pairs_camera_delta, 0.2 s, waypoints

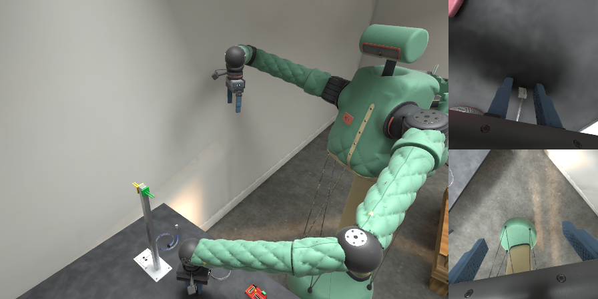R 43 -202 1171, -1 86 51, -28 -49 83, 110. L -111 522 967, -1 86 51, -99 -9 14, 32. Camera 1737, 1 -86 -50

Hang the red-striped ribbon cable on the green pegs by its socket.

R: position x=+0 y=+0 z=+0 rotation rx=+0.0 ry=+0.0 rz=+0.0 | L: position x=+0 y=+0 z=-1 rotation rx=+0.0 ry=-0.1 rz=+0.0 grip=-32
